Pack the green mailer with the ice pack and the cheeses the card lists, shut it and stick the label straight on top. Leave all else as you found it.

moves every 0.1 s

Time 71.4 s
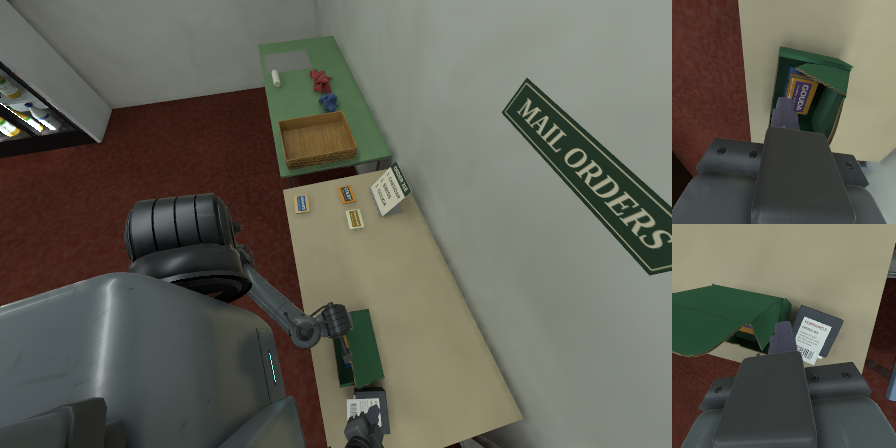C562 R526704208539582543559514420000e460625113 L497709261500600500599500517000e423645299 E570562

R535498526501471496500
R532503536499471496500
R526508546497470498500
R520511552496470500500
R513513557496471501500
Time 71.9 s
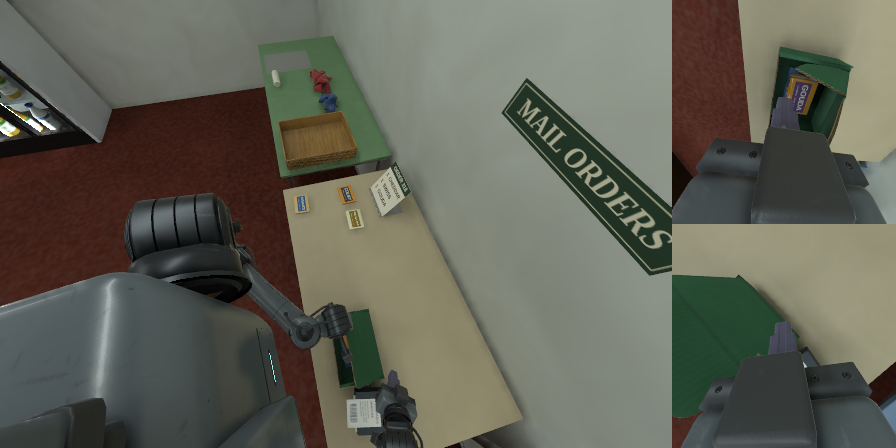C562 R541708230514583555593508464000e492638121 L497709261500600500599500517000e423645299 E570562

R503516558496472503500
R493517557496472506500
R485516554497473508500 L499501500
R479515544497478507500 L496504500
R476514532498484506500 L491509499
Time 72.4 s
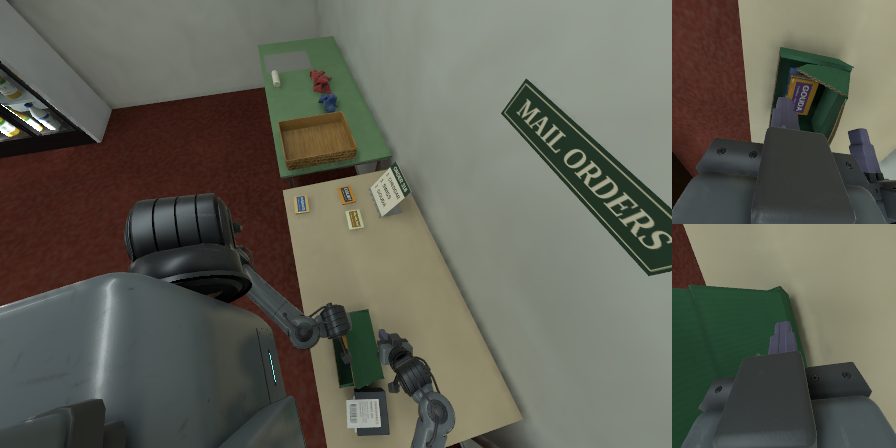C562 R535717258480585548598517510000e515646155 L496710261500600500599500516000e422645299 E570562

R475513517498490505500 L484515498500499500500
R477511506499495502500 L481521497
R480510499500498501500 L479528497
R484508497 L479533497
R490505498 L482536498
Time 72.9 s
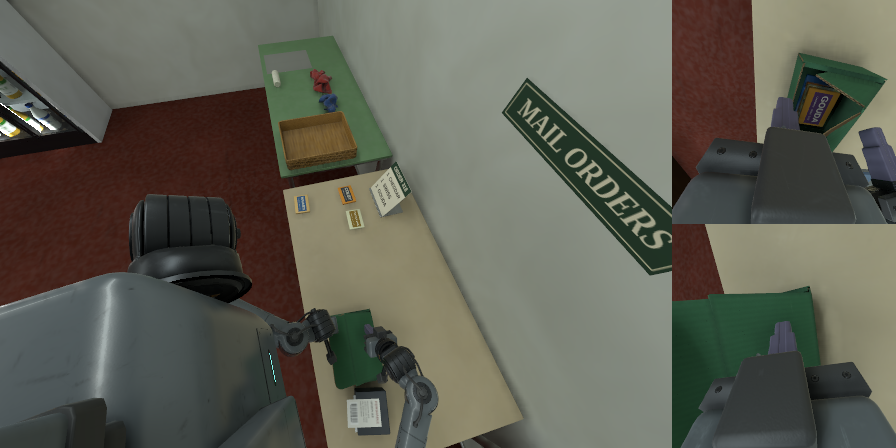C562 R524722261473585545596521517000e514647162 L485723260501600500599499517000e407640279 E570562

R493504499 L486536498
R495504499 L491534499
R494504499 L494529499
R494505499 L498524500e506502493
R496505499 L502521500
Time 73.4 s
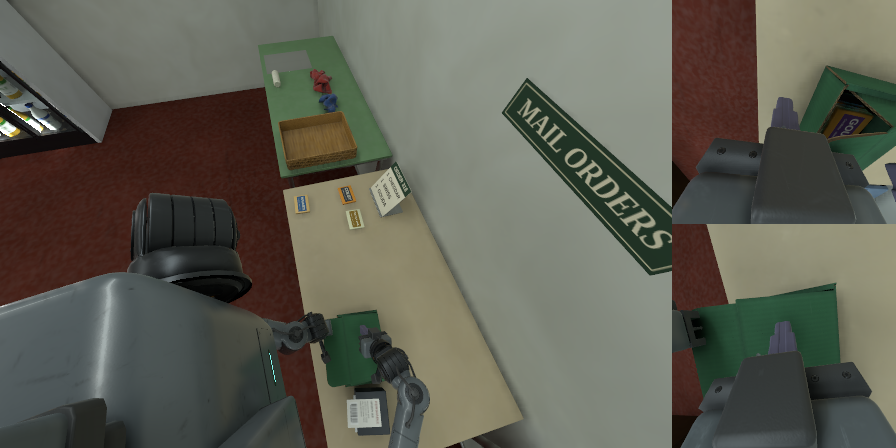C562 R520725260473585546596521517000e512647160 L481739259500600500599500517000e405638266 E570562

R497504499 L506518501
R497504499 L507516500
R497504499 L507513501
R497503500 L508511501
R497503500 L508509501
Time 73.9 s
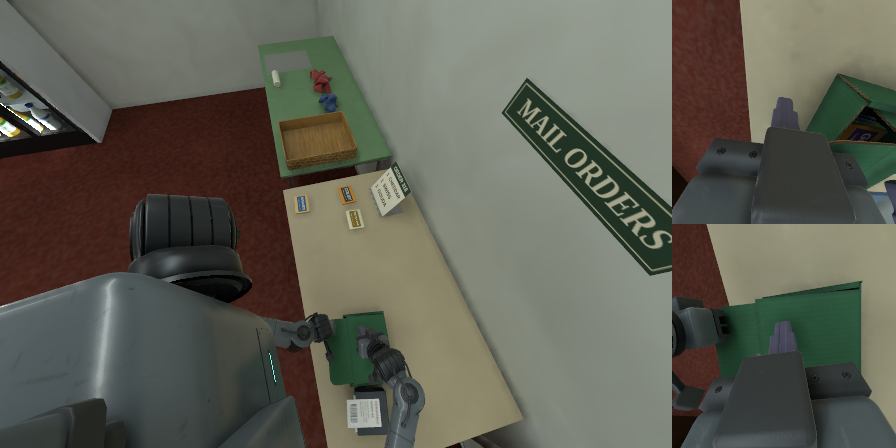C562 R518727260473585546596521516000e510648160 L485747259500600500599500517000e411641264 E570562

R498503499 L507508502
R498503499 L505507502
R498503500 L503505500
R497504500 L500504499
R497504499 L497503499
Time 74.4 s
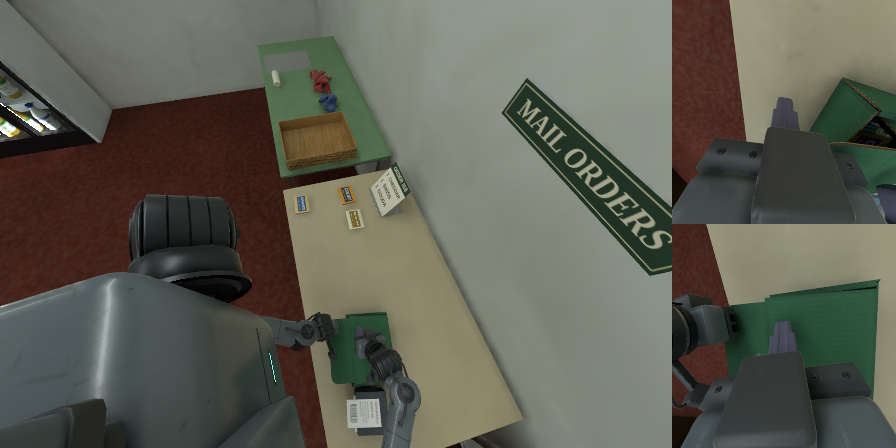C562 R517729260474585546596521516000e510648160 L486750260501600500599500517000e414642263 E570562

R497505499 L495503499
R496507499 L493504499
R496508499 L489502498
R496509499 L486499498
R496510499 L488495498
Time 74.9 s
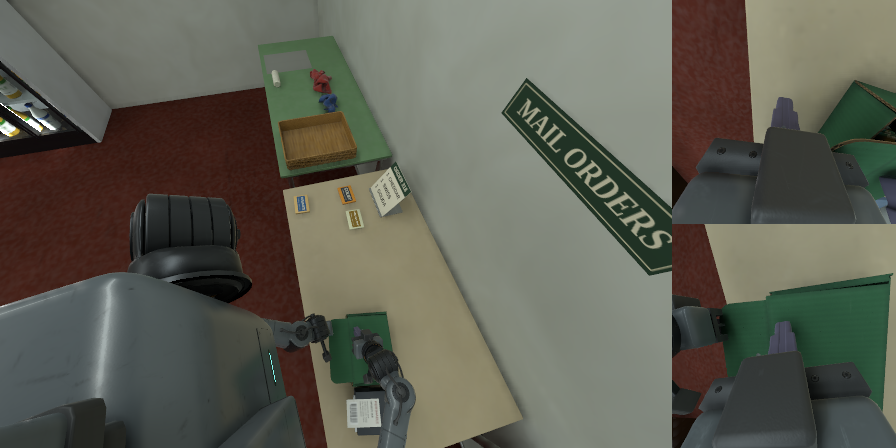C562 R515733259474585546596521516000e509648160 L481751259500600500598500517000e411640263 E570562

R495511499 L493492499
R496510499 L495489499
R496509499 L496487499
R497508499 L498487499
R498507499 L499487500
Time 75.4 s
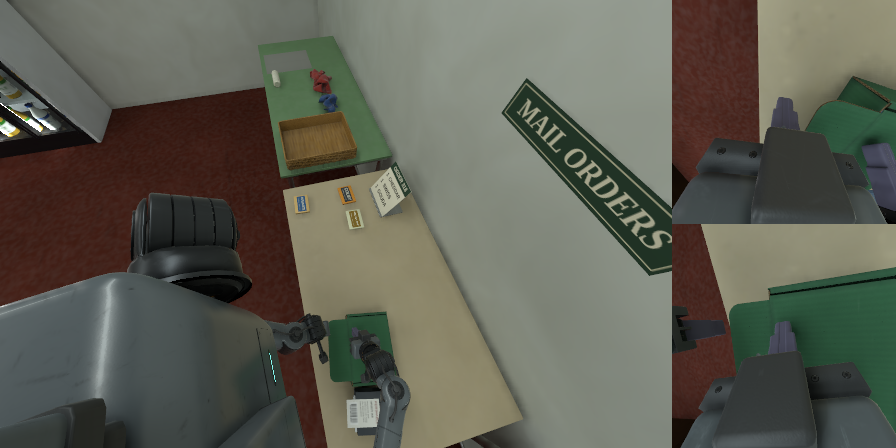C562 R514738259474585546596521517000e508648162 L479744259500600500599500517000e407638263 E570562

L500489500
R499505500 L500492500e496499507
L500495500e498500506
hold
hold
hold
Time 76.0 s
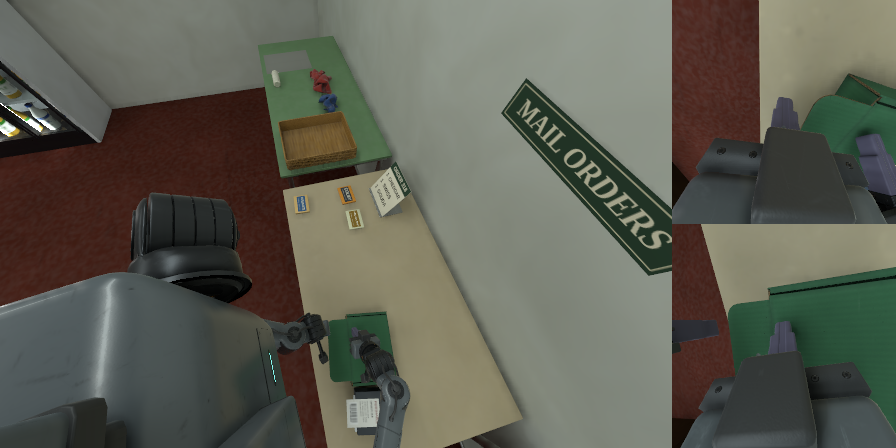C562 R514738259473585546596521517000e508648162 L479741259500600500598500517000e405638265 E570562

R500498500 L503499501500504500500
R501491500 L508498503500507500500
R502484500 L510498503500507500500
R505480500 L509498502500506500500
R507479500 L504499501500504500500
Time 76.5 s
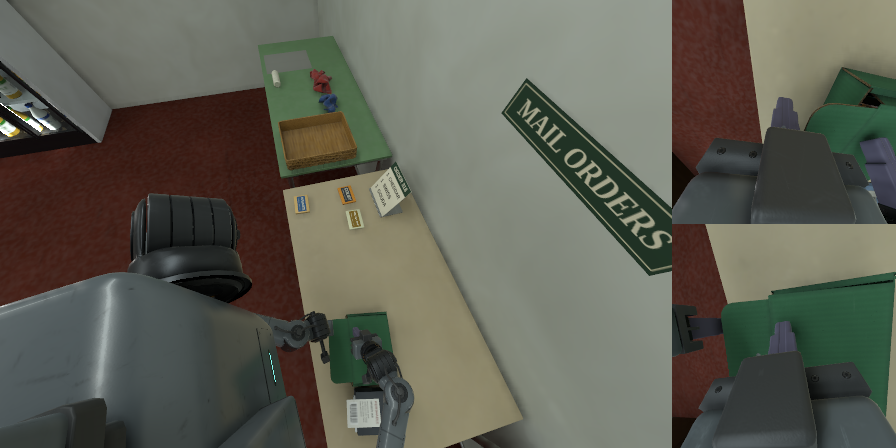C562 R515732259474585546596521516000e508648160 L483740260500600500600500507000e407639268 E570562

R511479501 L502500501
R521486502500501500500
R532495502500503500500
R543502503500504500500
R550507504500504500500
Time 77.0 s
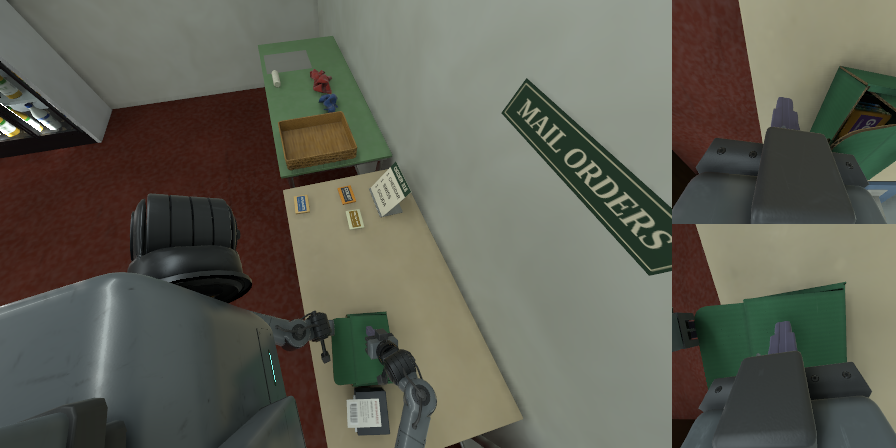C562 R529726260475585546597521513000e515647162 L483740260500600500600500506000e407640269 E570562

R553508504500504500500
R550509503500504500500
R539513502500503500500
R526520502500502500500 L500500500
R513525501 L504498500
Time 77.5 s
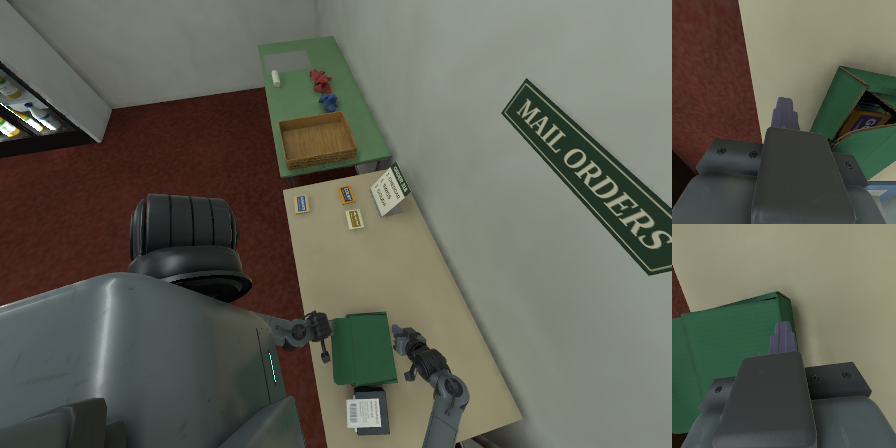C562 R553734261478585548597522507000e528641175 L483740260500600500600500506000e407640269 E570562

R504527500 L508495500
R501524499 L507496500
R500518499
R500509500
R500502500
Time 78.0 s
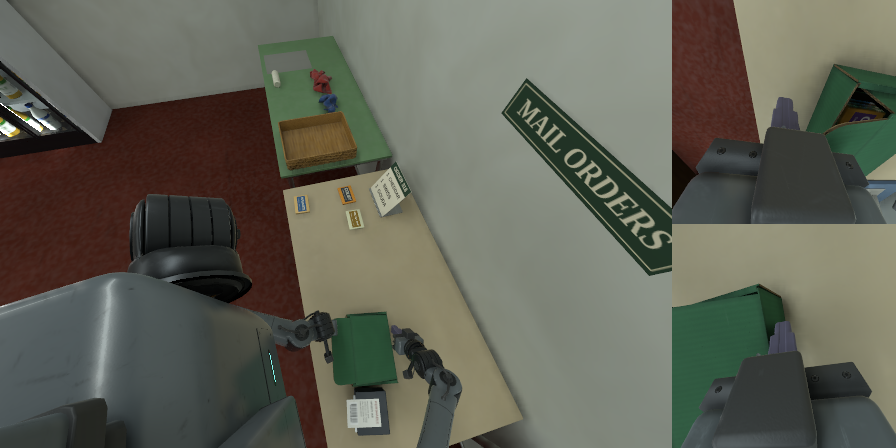C562 R554744261478585548597521507000e531637186 L486739260500600500600500506000e409640269 E570562

hold
hold
R498500503 L499508501
R496499506500501499500 L499516502
R494499507 L499520502
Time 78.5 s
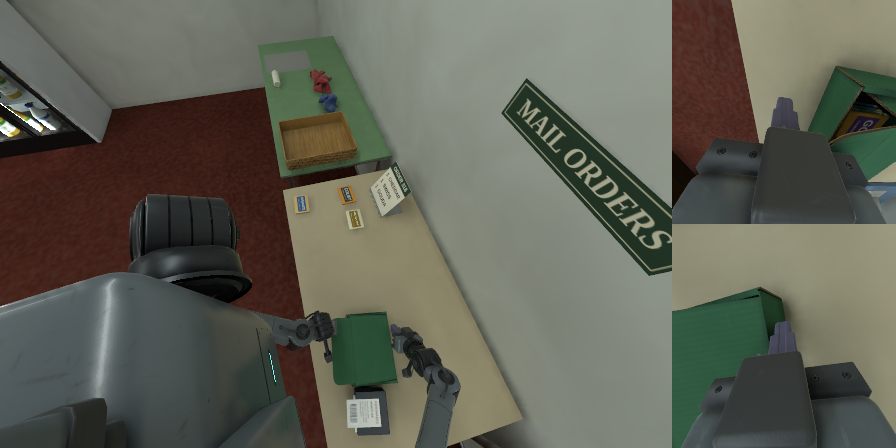C562 R553744263479585548598521506000e529638185 L486742260500600500600500506000e410641268 E570562

R495499505 L499521501
R498499503 L499521501
L498520500
L498517500
R500500500 L499514500
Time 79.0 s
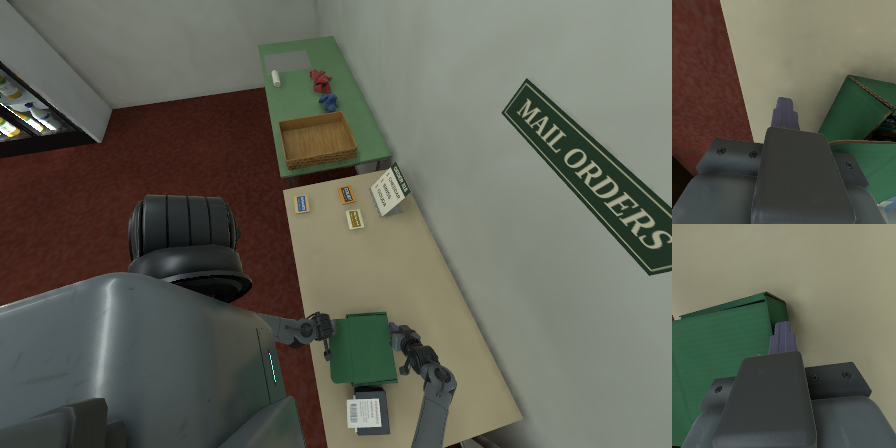C562 R552744264479585548598520506000e529639185 L485753261500600500600500506000e415642265 E570562

L499508500
hold
hold
L501501501500500501500
L502500502
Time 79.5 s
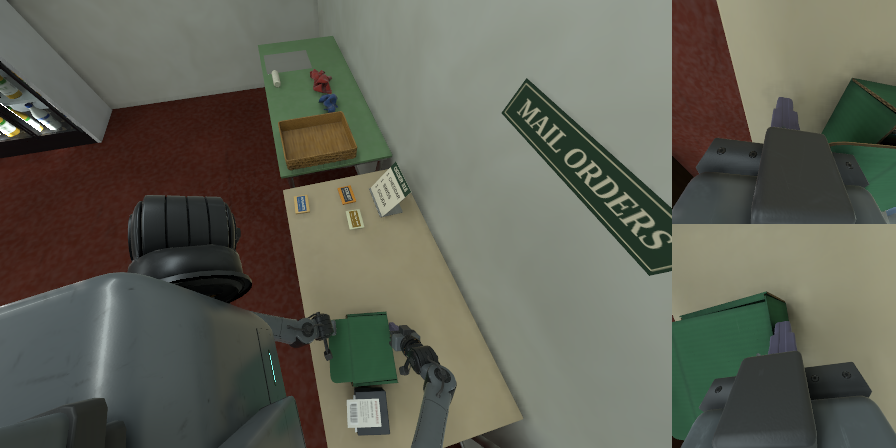C562 R552744264479585548598520506000e529639185 L485755261500600500600500506000e416643265 E570562

L503498502
L503496501
L504494500
L505493500
L507493500
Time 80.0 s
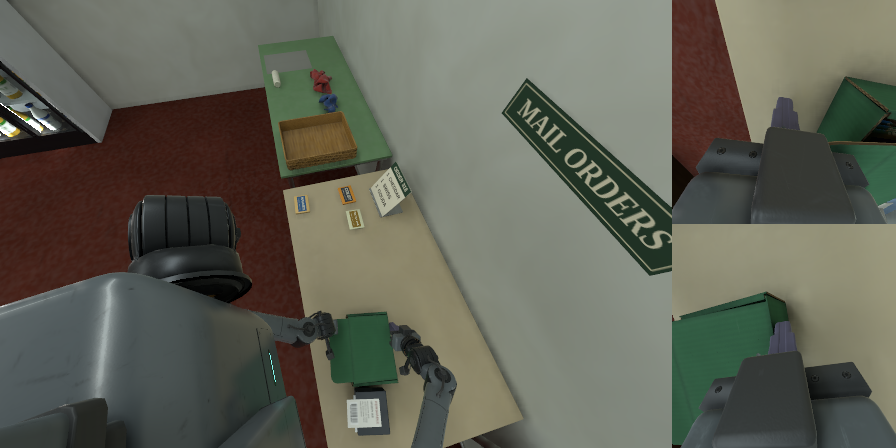C562 R552744264480585548598520506000e529639185 L486753261500600500600500506000e416643265 E570562

L508493500
L509493500
L509494500
L507496500
hold
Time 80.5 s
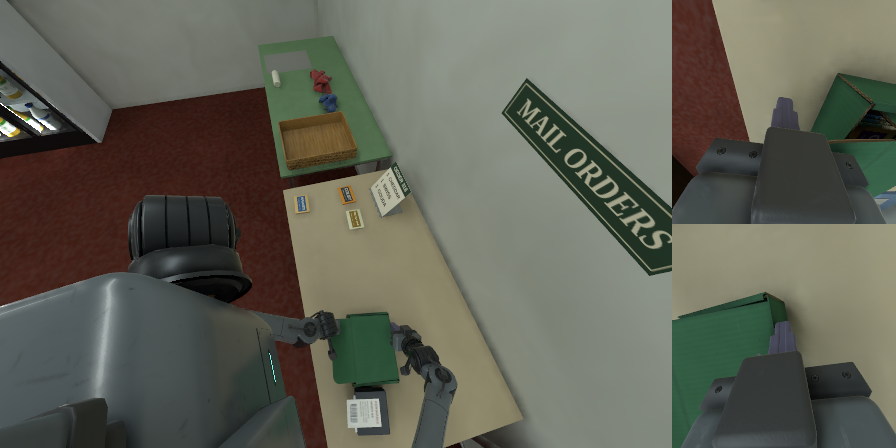C562 R553744264480585548598519505000e529639185 L488750261500600500600500506000e416643265 E570562

hold
hold
L499493500
L493486499e489497507
L490477499
L491467500
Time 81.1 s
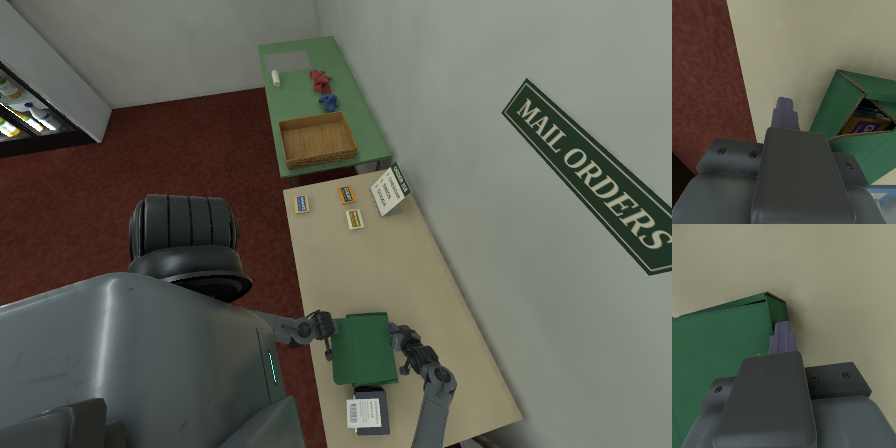C562 R552744264480585548598520506000e528639184 L486741261500600500600500506000e411641268 E570562

L495456501500499501500
L499450501
L501454500
L504463500
L513478501
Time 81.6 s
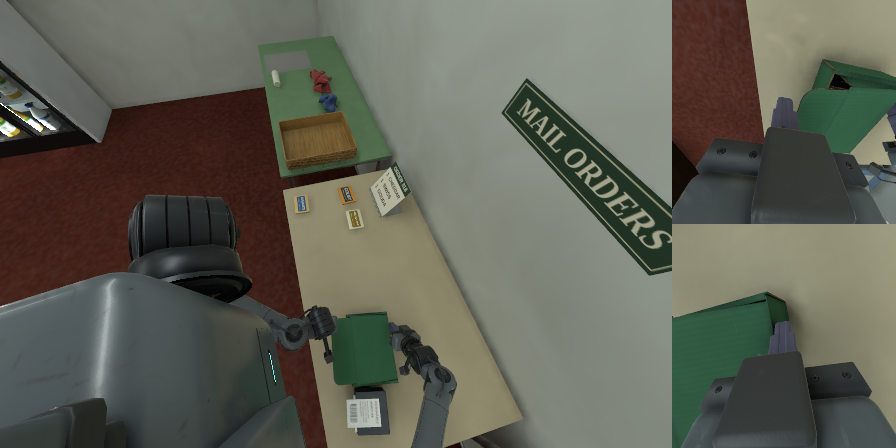C562 R552744264480585548598520506000e528639185 L487718261500600500600500507000e407641284 E570562

L521492502
L517506501
L509518500
L502528499
L498532500e497497469
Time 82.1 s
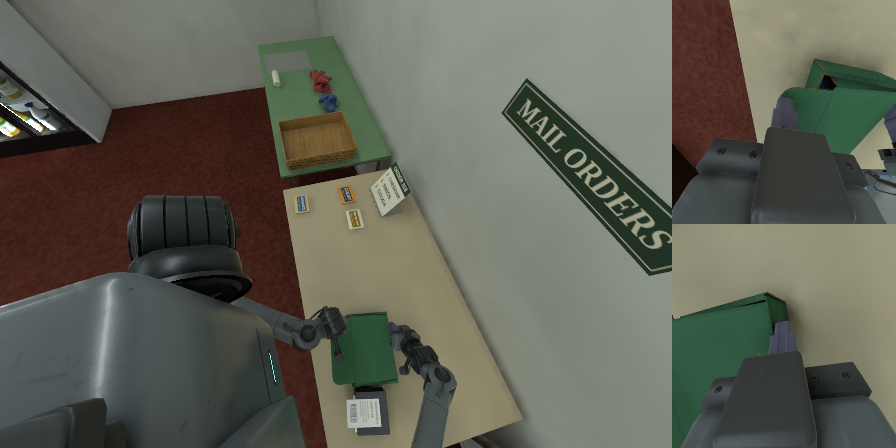C562 R552744264479585548598520506000e528639185 L493727261499600500600501507000e413643277 E570562

L497531500
L497528500
L498525499
L499523500
L502519500
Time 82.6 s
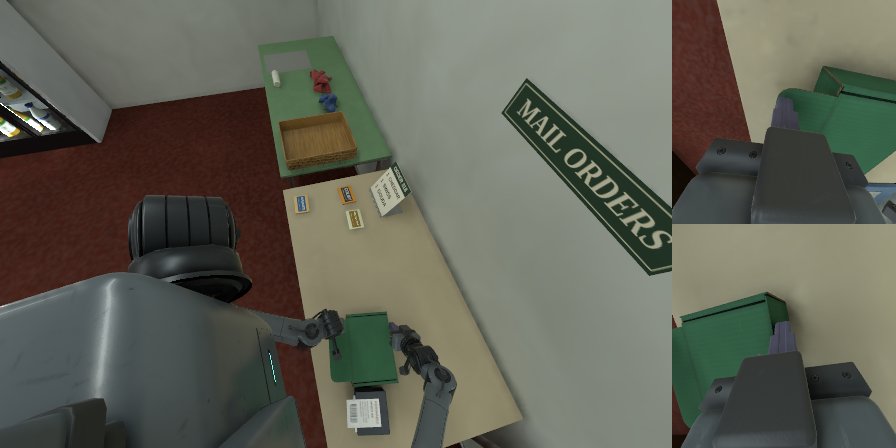C562 R552744264479585548598520506000e528639185 L492741262499600500600501507000e415643267 E570562

L505516500
L508514501
L510512501
L513510501
L515509501
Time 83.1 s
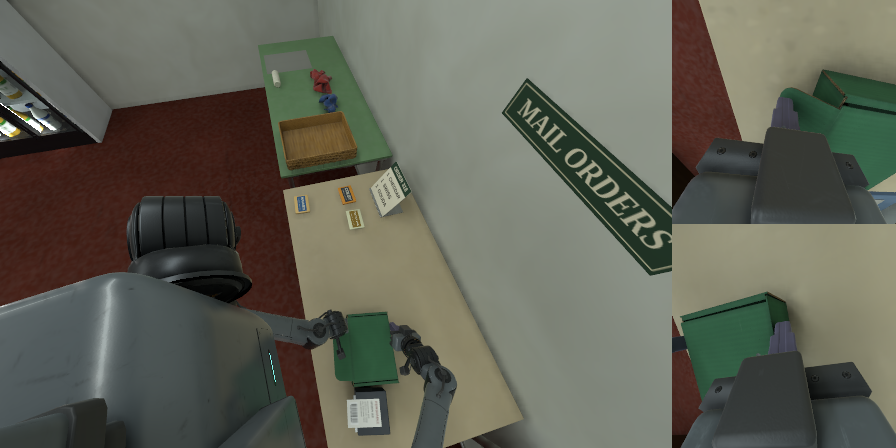C562 R552744264480585548598520506000e529639184 L495748262498600500600502507000e421645264 E570562

L516506501
L514503501
L511501501
L507499500
hold
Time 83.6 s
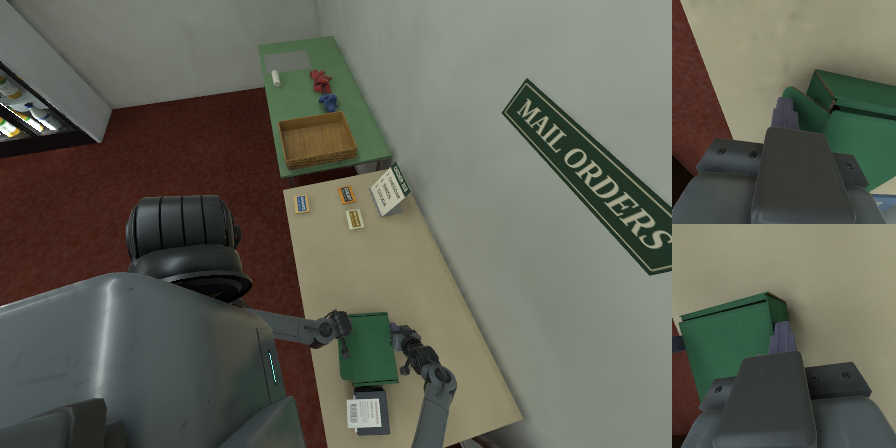C562 R552744264480585548598520506000e529639184 L499750262498600500600502507000e426646264 E570562

hold
L496496500
L487494500
L480492499
L477490499
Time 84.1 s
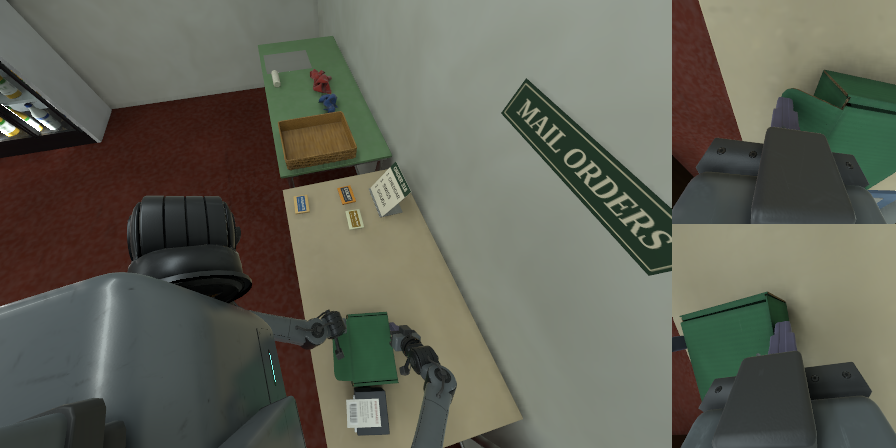C562 R552744264480585548598520506000e528639184 L493747262499600500600501507000e420644264 E570562

L479490499
L485491499
L492494499
Le497499505
hold
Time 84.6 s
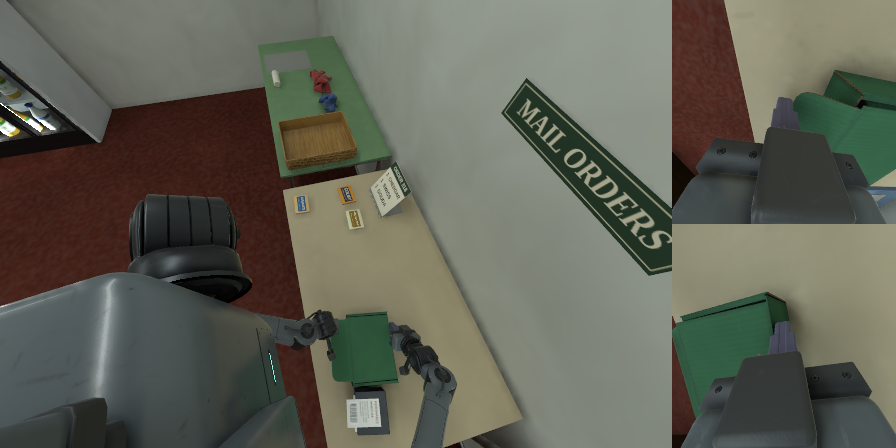C562 R552744264480585548598520506000e528639185 L487744261499600500600501507000e413641265 E570562

hold
L496507499
L494515499
L495523499
L498527500
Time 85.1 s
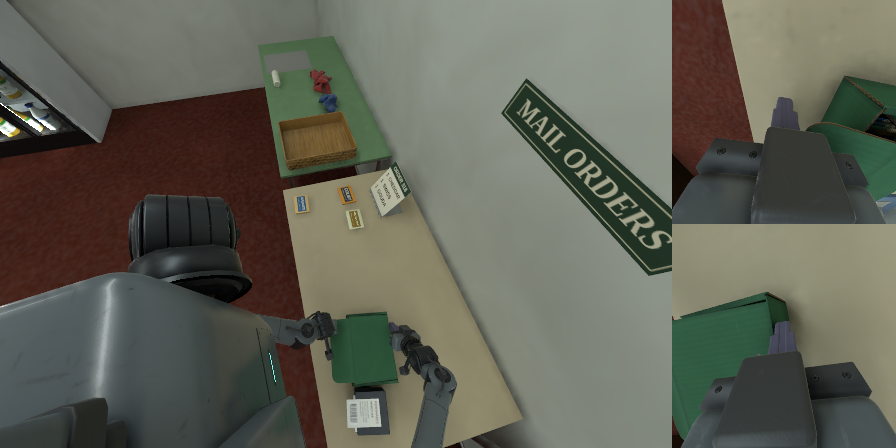C562 R552744264480585548598520506000e529639185 L485752261499600500600501507000e414642264 E570562

L500523500500500499500
L501517500
L505510501
L510503501
L509493501
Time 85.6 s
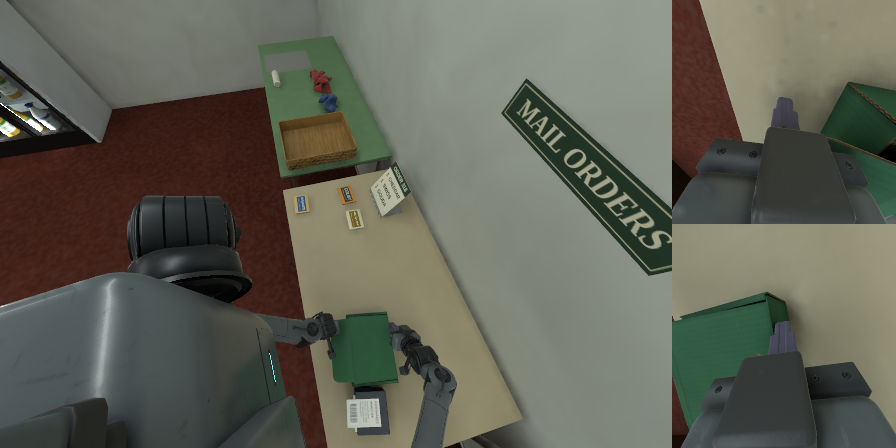C562 R552744264480585548598520506000e529639185 L488758261500600500600500507000e420644263 E570562

L507485501
L508480501
L509478501
L511477501
L512478501e500502508
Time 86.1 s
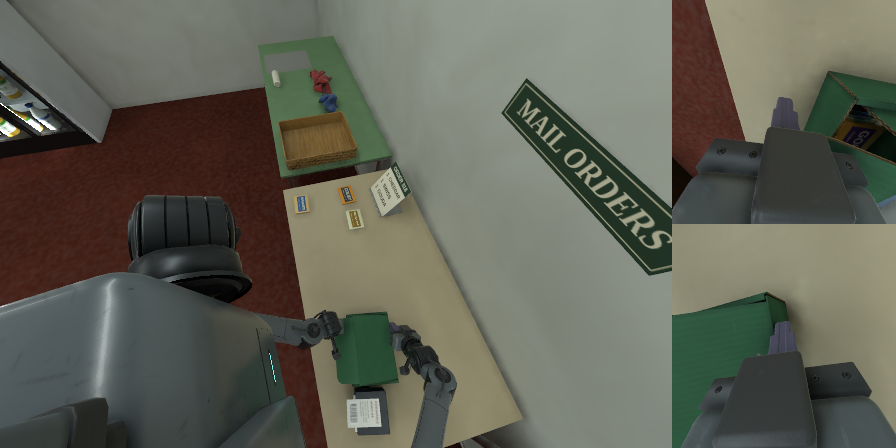C562 R552744264480585548598520506000e529639185 L492747262501600500600499507000e417643263 E570562

L514481501e503504509
L515483501
L516486501
L515490501
L511494501
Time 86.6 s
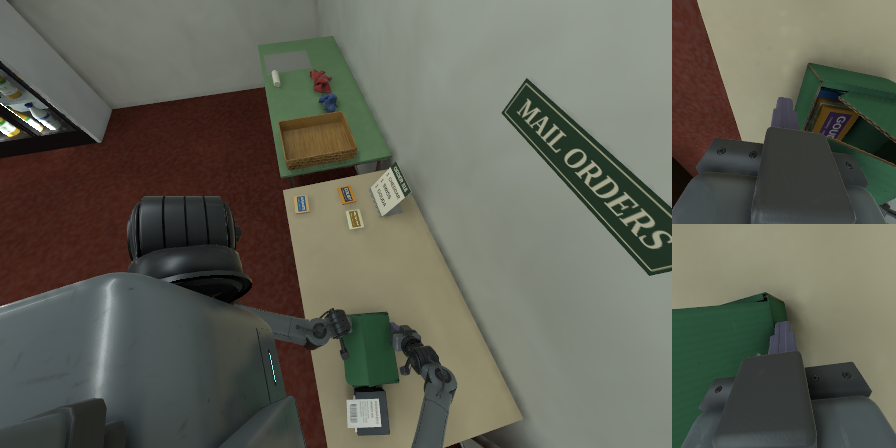C562 R552744264480585548598520505000e529639184 L499739262501600500600499507000e419644267 E570562

hold
hold
hold
R497492499 L495500499
R495485498499499501500 L491501498
